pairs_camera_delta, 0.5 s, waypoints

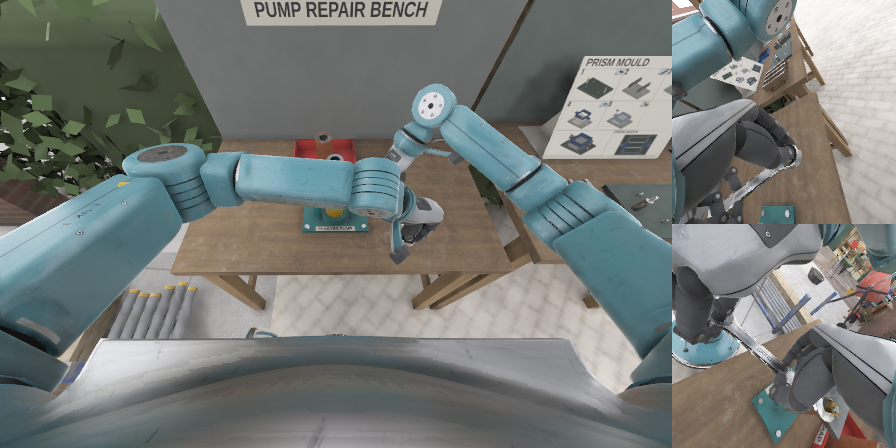R 114 -52 546, 12 53 84, -91 41 -12, 7, tips 17 31 107, 18 61 108, 6 45 63. L 168 28 484, 7 52 85, -92 37 -16, 0, tips 15 -40 124, 20 -53 125, 4 -53 125. Base. Head 0 58. Camera 648, 0 -53 -85

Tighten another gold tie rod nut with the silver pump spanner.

R: position x=-2 y=-2 z=+3 rotation rx=+0.5 ry=+0.0 rz=+0.1 grip=-7 thumb thumb_x=+0 thumb_y=+4 thumb_z=-3 index index_x=+1 index_y=-8 index_z=-4 middle middle_x=+0 middle_y=+0 middle_z=+1 | L: position x=-2 y=-1 z=+5 rotation rx=+0.2 ry=+0.0 rz=+0.0 thumb thumb_x=+2 thumb_y=-21 thumb_z=-9 index index_x=-1 index_y=+17 index_z=-9 middle middle_x=+0 middle_y=+7 middle_z=-4 | base forward=+0 left=+0 turn_left=+0.0
